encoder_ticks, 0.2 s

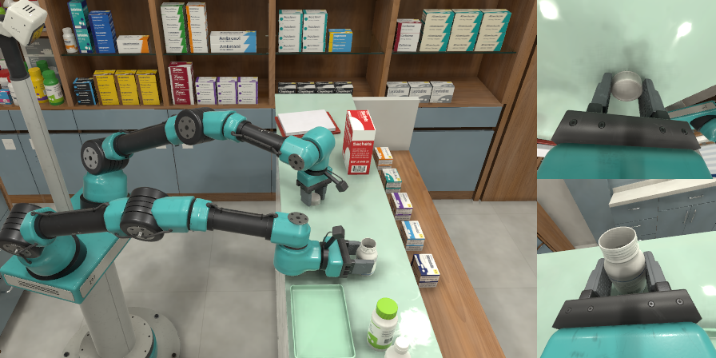R joints -7 63 35 62 12 97, 992 -120 45, 93 35 -13, 35 -93 0, 50. L joints -17 61 37 -19 88 160, 810 117 16, 0 -1 -100, -62 -78 1, 43. Camera 993 -976 903, -23 77 -60, 96 28 0
1972,2768,2451,2750,2179,3149,50,1856,2745,2470,1834,3048,3868,43

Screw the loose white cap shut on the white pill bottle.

1970,2762,2459,2757,2179,3142,40,1856,2742,2470,1834,3050,3868,33
